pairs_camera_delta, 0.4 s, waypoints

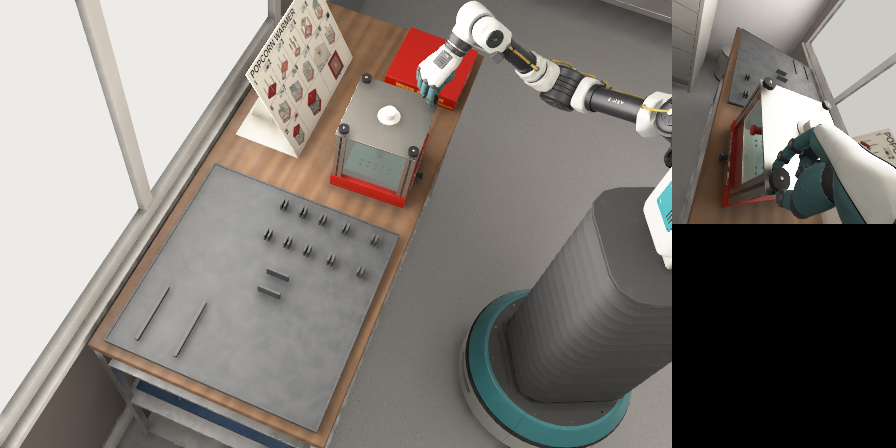R 248 -322 1789, -8 51 86, -76 53 -38, 7, tips 5 31 124, 24 61 126, 7 45 69, -10 41 62, -22 41 56. Base. Camera 1583, 8 -51 -86

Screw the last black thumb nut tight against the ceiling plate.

position x=+0 y=+0 z=+0 rotation rx=+0.1 ry=+0.0 rz=+0.1 grip=-7 thumb thumb_x=+13 thumb_y=+8 thumb_z=-3 index index_x=-8 index_y=-7 index_z=-3 middle middle_x=+0 middle_y=+0 middle_z=+0 ring ring_x=+0 ring_y=+0 ring_z=+0 little little_x=+0 little_y=+0 little_z=+0 | base forward=+0 left=+0 turn_left=+0.0
